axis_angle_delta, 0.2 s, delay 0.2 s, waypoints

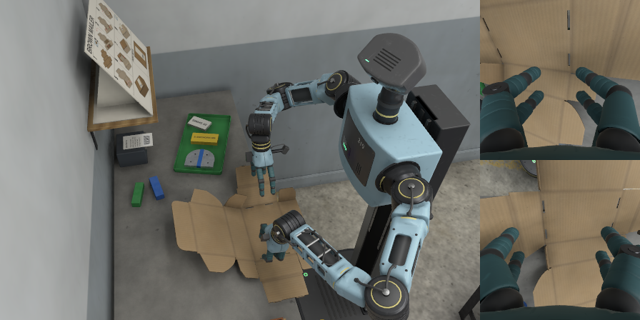R 364 -113 142, -1 23 -97, -1 97 23, 104, tips 19 -60 131, 19 60 131, -19 60 131, -19 -60 131. L 398 112 102, 12 -37 -92, 6 93 -36, 43, tips 19 27 131, 19 -32 131, -19 -31 131, -19 31 131. Base. Camera 624 830 1249, -13 -69 -72, -98 20 -1

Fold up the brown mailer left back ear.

right position: 0.2 4.7 -3.8; rotation: -1.00 -0.07 0.00 9.4; gripper: 10.3; thumb: 0.0 0.0 0.0; index: 0.0 0.0 0.0; middle: 0.0 0.0 0.0; ring: 0.0 0.0 0.0
left position: 2.7 4.4 -0.3; rotation: -0.77 -0.61 -0.22 13.8; gripper: 3.2; thumb: 0.0 -0.4 0.0; index: 0.0 0.8 0.0; middle: 0.0 0.5 0.0; ring: 0.0 -0.6 0.0
base: 0.0 0.0 0.0
